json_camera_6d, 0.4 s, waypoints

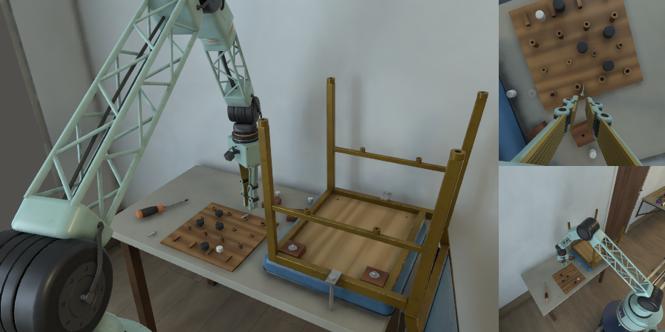R 4 123 1421, 6 89 45, -52 -35 78, 20. Base. Camera 803, -6 -89 -44
{"arm": {"position": [0.004, 0.123, 1.421], "rotation": [-0.850, 0.281, -0.446, -0.524, -0.353, 0.775], "gripper": 0.020}, "base": [0.000, 0.000, 0.000]}

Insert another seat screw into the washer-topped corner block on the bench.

{"arm": {"position": [0.004, 0.153, 1.433], "rotation": [-0.842, 0.280, -0.461, -0.537, -0.347, 0.769], "gripper": 0.020}, "base": [0.000, 0.000, 0.000]}
